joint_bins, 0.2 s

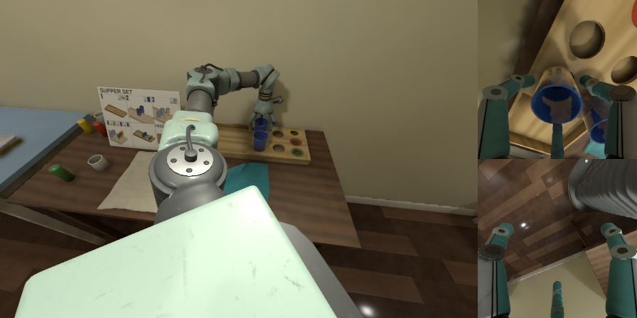R joints 96 49 -72 123 -124 135 116, 392 -223 278, 0 0 -100, 0 100 0, 142, tips 0 -82 147, 71 41 147, -71 41 147. L joints 76 75 -85 70 -120 97 -95, 434 620 84, 0 0 -100, 50 -87 0, 82, tips 0 49 146, 42 -24 146, -43 -24 146. Torso joints 368. Base. Head 65 50. Camera 57 72 598, 27 59 -77, 91 -42 0

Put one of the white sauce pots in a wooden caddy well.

128 128 128 128 128 128 128 255 128 128 128 128 128 128 128 128 128 137 130 128 130 122 139 124 148 128 128 128 128 128 128 128 128 128 128 128 128 128 128 128
